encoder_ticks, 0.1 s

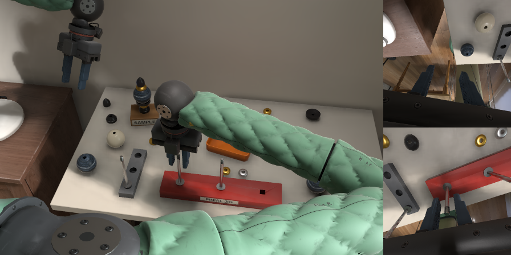R joints 67 56 -80 134 -106 92 -103, 541 -197 118, 0 0 -100, -1 -100 0, 26. L joints 112 32 -124 106 126 -86 43, 655 133 220, -48 14 -87, -28 -96 0, 49. Torso joints 718. Base. Camera -78 -430 913, 67 21 -71, 28 -96 -2
2806,2688,1142,3572,838,3095,877,26,3327,2412,639,3249,3476,1069,2536,49,718,0,0,2048

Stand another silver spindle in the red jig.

2806,2688,1142,3573,838,3095,877,28,3327,2412,639,3249,3476,1069,2536,49,718,0,0,2048
